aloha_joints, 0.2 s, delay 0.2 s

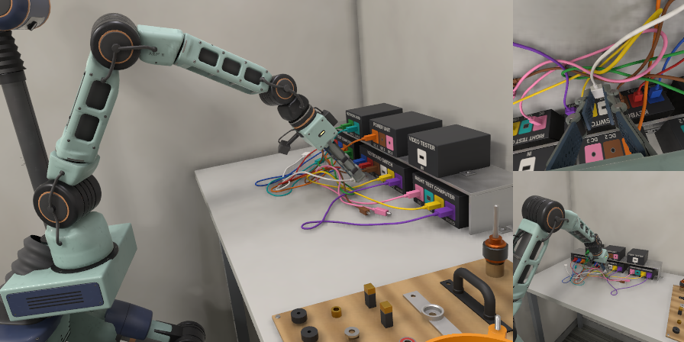R joints 15 27 30 99 -27 24 17, 676 106 48, 57 13 -81, -21 98 0, 19. Torso joints 145. Base. Camera 464 -976 444, -2 95 -32, 99 -3 -14
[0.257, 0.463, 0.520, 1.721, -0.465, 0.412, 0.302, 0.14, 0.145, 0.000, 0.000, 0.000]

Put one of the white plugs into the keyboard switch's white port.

[0.248, 0.475, 0.516, 1.705, -0.469, 0.416, 0.303, 0.00, 0.145, 0.000, 0.000, 0.000]
